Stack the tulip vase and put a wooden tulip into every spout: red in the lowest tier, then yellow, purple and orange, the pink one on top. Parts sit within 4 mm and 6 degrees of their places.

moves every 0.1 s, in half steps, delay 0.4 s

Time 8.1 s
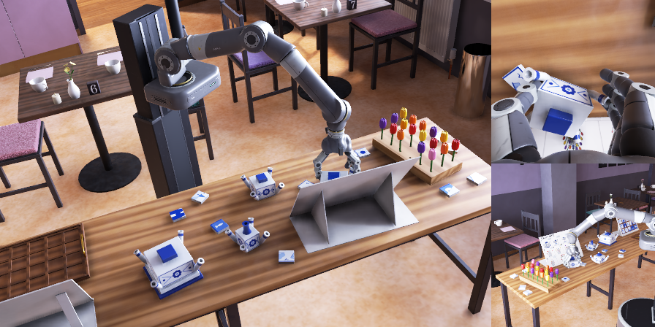C537 R557813636500600500599500517114t500430676i530555679m500567678r470568678e490685680

R419448514t500529500i500498500m500488501r500479501
R404448508e458412518
R400456501t500530499i500498500m500487501r500478501e456424514
R401464492e453434502
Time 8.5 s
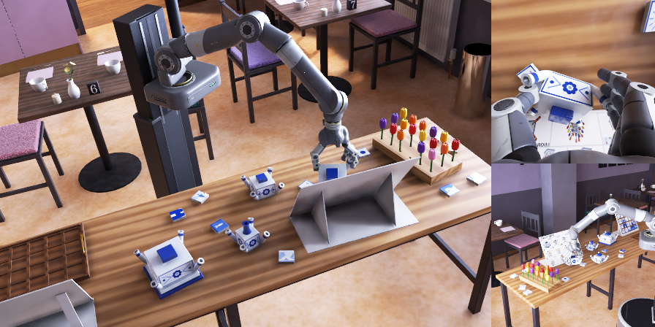C537 R553803638501600500599499517108t500431676i530552679m500563678r470568678e488676681

R398468484500502504500t500532499i500498500m500486501r500477501e452442494
R397472476500508504500
R399476471500512504500
R400480464499518503500
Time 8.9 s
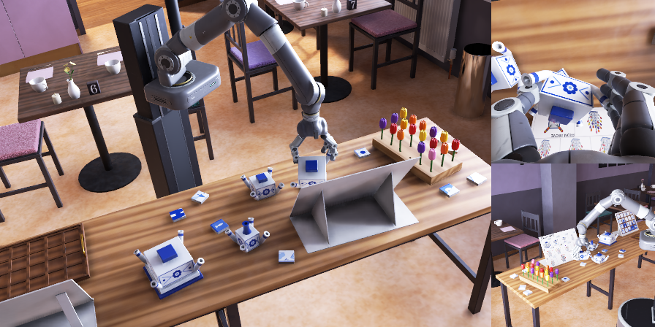C537 R532793639502600500599498517108t500432676i530550679m500563678r470568677e478657684

R402482459499522503500
R402484452500524504500
R407486448499524503500
R410488445499526503500
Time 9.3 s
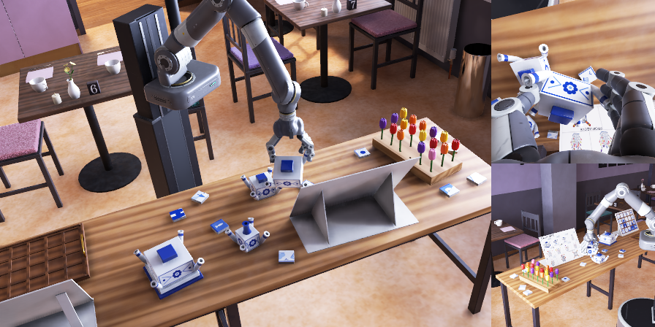C537 R510788634500600501599500510108t500432676i530549679m500563678r470568677e467645681

R409488443499526503500
R410492440497526503500i500499500m500485501r500475501e478498479
R415492436497528503500e481502475
R418492433497528503500e481506469
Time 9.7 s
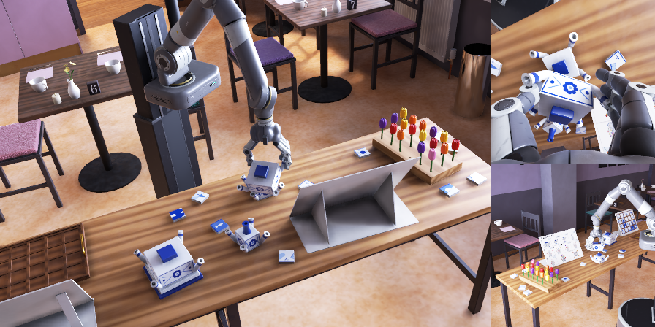C537 R489785623500600501600500492108t500432676i530548679m500563678r470568677e458640676

R417494431496528502500e479508465
R419496430498528501500e480512463
R421494427498528501500e481516460
R424494423496528502500e480520458
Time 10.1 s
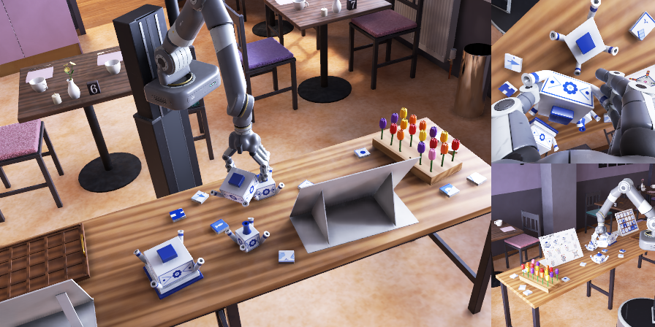C537 R469784610499600501596502471108t500432676i530548679m500563678r470568677e451639670

R424496423496528502500e480522457
R427494424498528501500e479526455
R428494422498528501500e479530455
R431494418496528500500e481534454
